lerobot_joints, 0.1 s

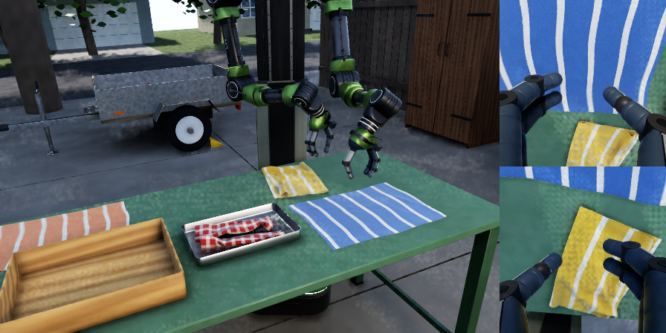R joints -45 5 93 38 -89 99, 345 139 160, 6 3 -100, 62 -79 2, 45, tips 0 -32 146, 12 30 147, -12 30 147. L joints 11 12 84 39 -89 102, 561 243 160, 0 0 -100, 36 -93 0, 45, tips 0 31 146, 12 -30 147, -12 -30 147. Torso joints 797. Base. Camera 1707 -30 673, -92 -7 -39, -6 100 -5
{"right_j1.pos": -45.5, "right_j2.pos": 5.3, "right_j3.pos": 93.5, "right_j4.pos": 38.2, "right_j5.pos": -89.3, "right_j6.pos": 98.6, "right_grip.pos": 35, "right_thumb_x.pos": 0.0, "right_thumb_y.pos": -31.6, "right_thumb_z.pos": 145.8, "right_index_x.pos": 11.5, "right_index_y.pos": 30.2, "right_index_z.pos": 147.1, "right_middle_x.pos": -11.5, "right_middle_y.pos": 30.1, "right_middle_z.pos": 147.1, "left_j1.pos": 11.0, "left_j2.pos": 12.4, "left_j3.pos": 84.4, "left_j4.pos": 39.5, "left_j5.pos": -88.9, "left_j6.pos": 101.8, "left_grip.pos": 35, "left_thumb_x.pos": 0.0, "left_thumb_y.pos": 31.4, "left_thumb_z.pos": 145.9, "left_index_x.pos": 11.5, "left_index_y.pos": -30.4, "left_index_z.pos": 146.9, "left_middle_x.pos": -11.5, "left_middle_y.pos": -30.3, "left_middle_z.pos": 147.2, "t1.pos": 797.1, "forward.pos": 0.0, "left.pos": 0.0, "turn_left.pos": 0.0}

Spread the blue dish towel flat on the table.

{"right_j1.pos": -45.5, "right_j2.pos": 14.2, "right_j3.pos": 83.3, "right_j4.pos": 37.7, "right_j5.pos": -85.8, "right_j6.pos": 103.5, "right_grip.pos": 37, "right_thumb_x.pos": 0.0, "right_thumb_y.pos": -32.5, "right_thumb_z.pos": 145.8, "right_index_x.pos": 11.5, "right_index_y.pos": 31.1, "right_index_z.pos": 147.1, "right_middle_x.pos": -11.5, "right_middle_y.pos": 31.0, "right_middle_z.pos": 147.1, "left_j1.pos": 14.5, "left_j2.pos": 19.4, "left_j3.pos": 76.0, "left_j4.pos": 39.4, "left_j5.pos": -88.3, "left_j6.pos": 100.1, "left_grip.pos": 37, "left_thumb_x.pos": 0.0, "left_thumb_y.pos": 32.3, "left_thumb_z.pos": 145.9, "left_index_x.pos": 11.5, "left_index_y.pos": -31.0, "left_index_z.pos": 146.9, "left_middle_x.pos": -11.5, "left_middle_y.pos": -31.1, "left_middle_z.pos": 147.1, "t1.pos": 797.1, "forward.pos": 0.0, "left.pos": -0.1, "turn_left.pos": 0.0}
